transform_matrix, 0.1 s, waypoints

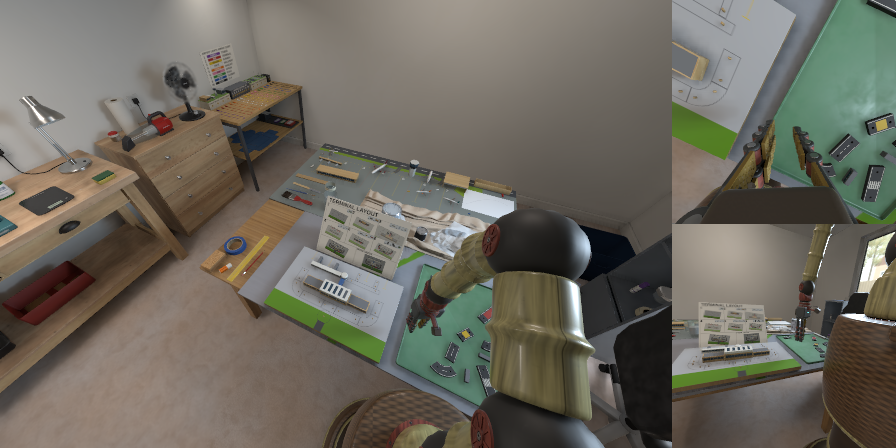R 425 -62 122, 0 1 -100, 21 -98 -1, 28. Base. Camera 56 200 1048, 67 8 -73, 12 -99 0
matrix: 0.979 0.206 0.003 0.425 0.205 -0.979 0.007 -0.062 0.004 -0.006 -1.000 0.122; gripper: 0.028
base: 0.000 0.000 0.000

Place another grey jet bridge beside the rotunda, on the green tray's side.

matrix: 0.990 -0.138 0.002 0.343 -0.138 -0.990 0.001 -0.188 0.002 -0.001 -1.000 0.122
